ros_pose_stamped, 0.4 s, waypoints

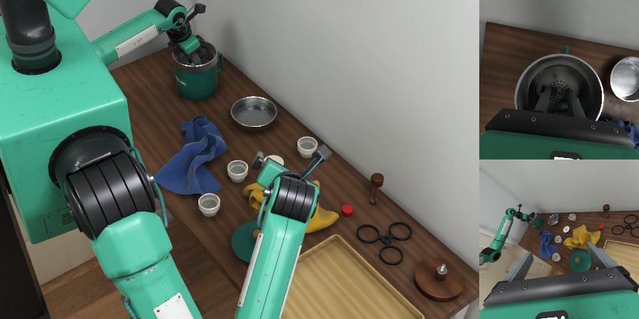R 451 -144 354, 39 75 -54, 64 -64 -43, 110. L 580 578 100, 32 4 -95, 13 -99 0, 32. Base. Camera -89 -986 1386, 33 63 -71, 88 -47 -1
right_pose: {position: {x: 0.4512, y: -0.1444, z: 0.3544}, orientation: {x: -0.843, y: -0.240, z: -0.333, w: 0.348}}
right_gripper: {position: 0.1100}
left_pose: {position: {x: 0.5800, y: 0.5783, z: 0.1000}, orientation: {x: -0.985, y: -0.062, z: -0.163, w: 0.010}}
left_gripper: {position: 0.0322}
base: {forward: 0.0000, left: 0.0000, turn_left: 0.000}

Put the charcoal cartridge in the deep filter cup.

right_pose: {position: {x: 0.4514, y: -0.1443, z: 0.3544}, orientation: {x: -0.843, y: -0.240, z: -0.334, w: 0.348}}
left_pose: {position: {x: 0.5751, y: 0.5774, z: 0.1195}, orientation: {x: -0.985, y: -0.062, z: -0.164, w: 0.010}}
base: {forward: 0.0001, left: -0.0001, turn_left: 0.000}
